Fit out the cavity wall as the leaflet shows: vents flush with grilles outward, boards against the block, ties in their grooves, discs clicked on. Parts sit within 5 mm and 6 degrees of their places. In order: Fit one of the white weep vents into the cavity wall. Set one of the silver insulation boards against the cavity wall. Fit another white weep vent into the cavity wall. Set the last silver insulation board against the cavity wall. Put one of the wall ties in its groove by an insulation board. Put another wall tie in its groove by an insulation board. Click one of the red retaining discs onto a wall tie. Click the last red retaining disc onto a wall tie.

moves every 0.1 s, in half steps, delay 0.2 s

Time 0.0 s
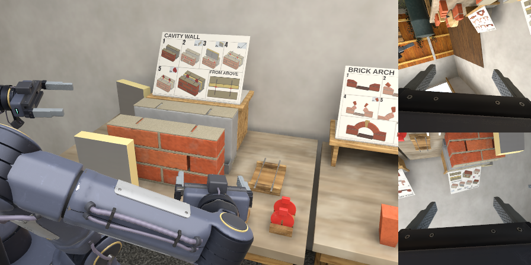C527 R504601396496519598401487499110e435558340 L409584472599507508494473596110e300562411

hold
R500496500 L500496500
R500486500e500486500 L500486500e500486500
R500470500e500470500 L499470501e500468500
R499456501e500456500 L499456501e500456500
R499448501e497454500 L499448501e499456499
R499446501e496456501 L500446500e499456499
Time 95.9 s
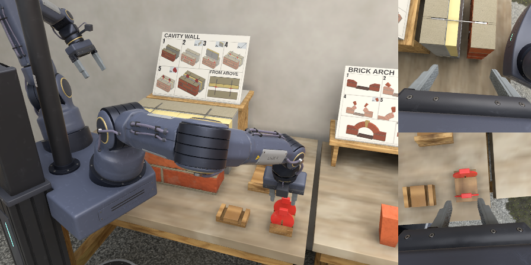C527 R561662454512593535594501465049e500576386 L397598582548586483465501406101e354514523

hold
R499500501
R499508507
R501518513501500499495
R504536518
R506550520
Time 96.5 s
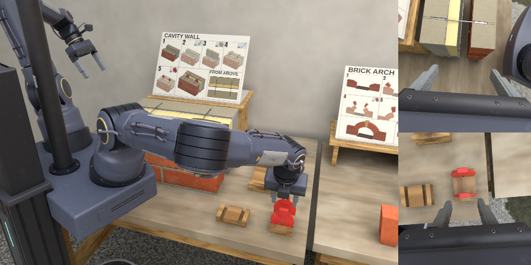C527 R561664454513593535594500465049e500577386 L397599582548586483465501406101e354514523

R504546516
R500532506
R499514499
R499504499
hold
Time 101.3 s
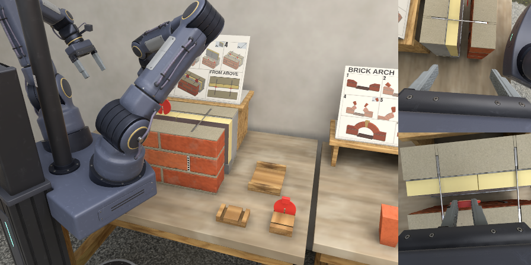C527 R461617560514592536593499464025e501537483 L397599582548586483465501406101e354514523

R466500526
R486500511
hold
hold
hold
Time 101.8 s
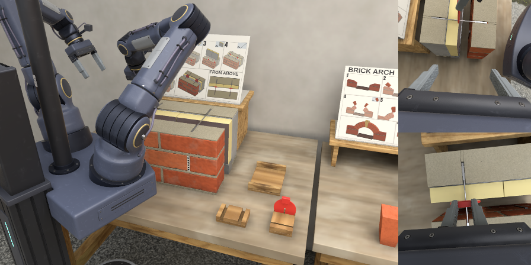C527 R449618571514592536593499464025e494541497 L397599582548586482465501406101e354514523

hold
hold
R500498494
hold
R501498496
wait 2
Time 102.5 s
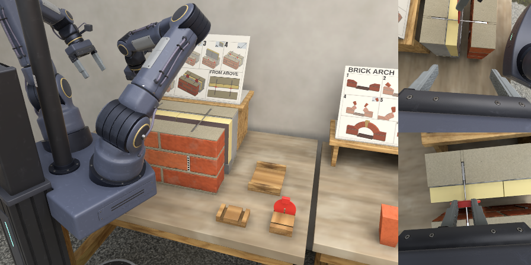C527 R449617570514592536593500464025e494540497 L397599582548586482465501406101e354514523

hold
R499508496499500501500
R499516496497498503500
R500522497497498503500
R500524497499500501500e506516511
R500528497e506516514
R500530497
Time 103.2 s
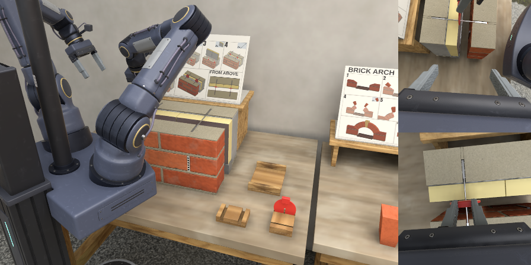C527 R449620570513593535594500465025e495542498 L397599582548586482465501406101e354514523

R500530497
R500530497
R500526497
R500520497
R500526497
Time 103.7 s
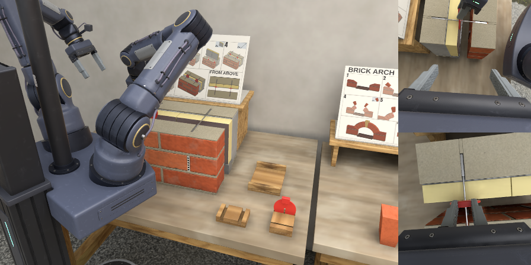C527 R449629570513593535594500465025e495545501 L397599582548586482465501406101e354514523

R500532497
hold
hold
R500522497
R500514497496500501500
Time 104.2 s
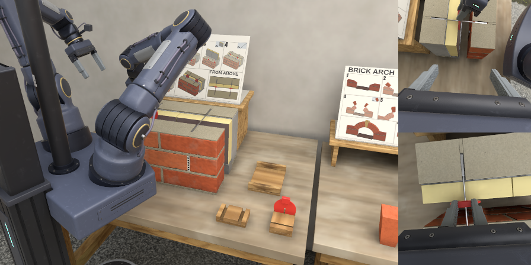C527 R449629570514592537594500465025e495545501 L397599582548586483465501406101e354514524

R500504497499500501500
R500496497
R500494497
R500496497500500500500
hold
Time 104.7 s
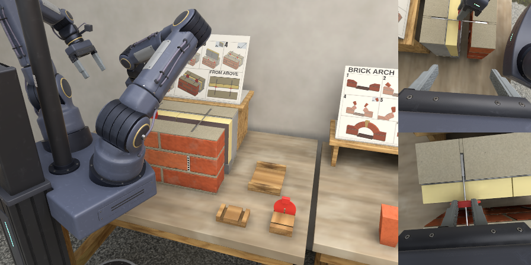C527 R449629570513592537594500465025e495545501 L397599582548586482465501406101e354514523

hold
R500500497
R500504497500500500517
hold
hold
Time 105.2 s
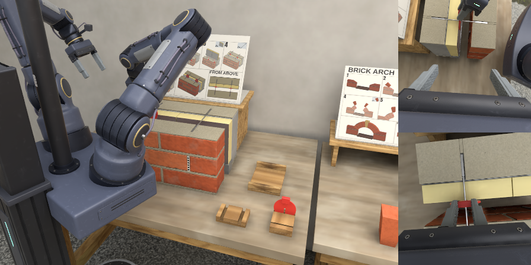C527 R449629570513592536594500465025e495544501 L397599582548586482465501406101e354514523

hold
R500496497
R500486497e504502496
R503472494
R518456482
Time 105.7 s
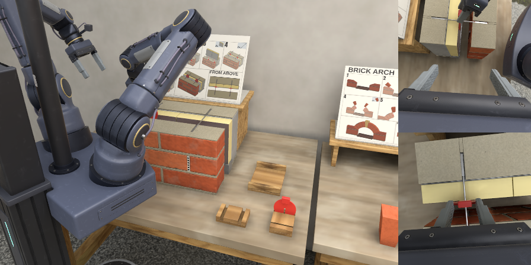C527 R449629570513592536594500465042e495545501 L397599582548586482465501406101e354514523

R537450466
R558470445
R576496429500500500503e545482412
R587510420e546486402
R587512420e536486398 L500498497500500500500
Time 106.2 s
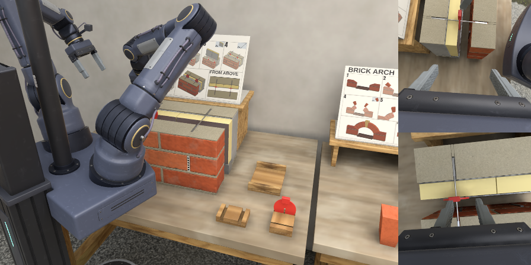C527 R456620564513592537594500465042e499539489 L397599582548586482465501406101e354514523

R584510420e525484392
R583508422500500500504e514484392
R586510419e502484390
R584510423e491484395
R584510423e481486400
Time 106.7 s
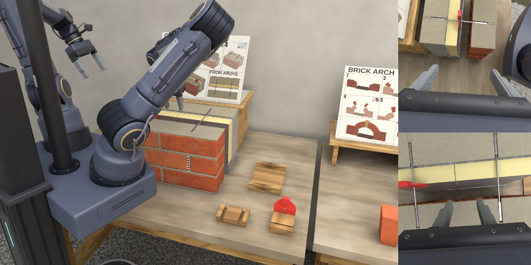C527 R479623543513592537594501465046e507535461 L397599582548586482465500406101e354514523

R586510422e474488404
R584510420499500499503e468490412
R584510420e467494420
R586510419e469498427
R584510423e477506435
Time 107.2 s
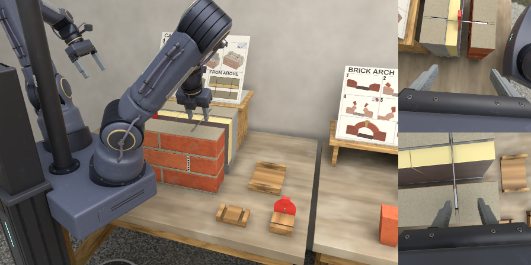C527 R501626523513592537594500465049e502532435 L397599582548586482465500406101e354514523

R586514422
R584520423
R583528425499500501500
R580538427497500500500e521548450
R577548433497500500500e527556456
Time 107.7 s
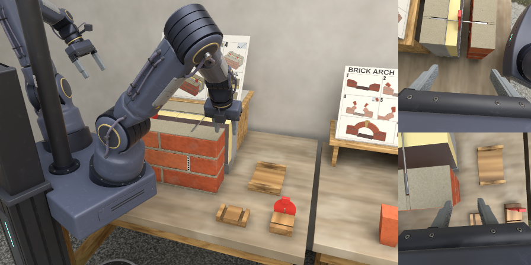C527 R524629503513592537594500465049e497534418 L397598582548586482465500406101e354514523

R575556436496500501500e531558463
R575562436494500500500e532562467
R573566437
R572566439496502501500
R570564440496502501500
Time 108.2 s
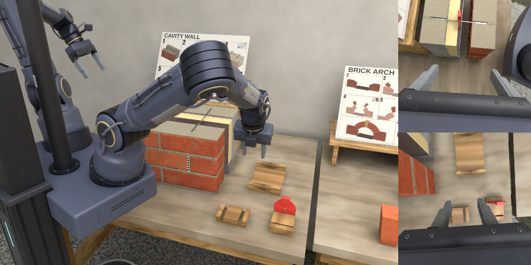C527 R545643485512593534594501466049e504549406 L397598582548586482465501406101e354514523

R565560443494500500500
R559554449e520560486
R544538464
R527524476
R511510489
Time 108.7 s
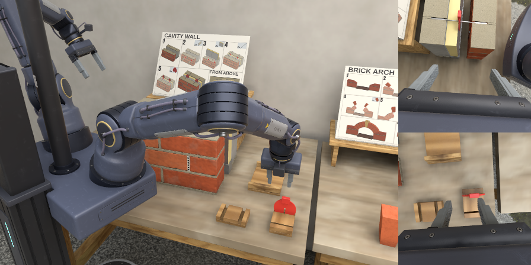C527 R563659471511594531594501466049e511566401 L397598582548586482465501406101e354514523

hold
hold
hold
hold
hold
R497496503
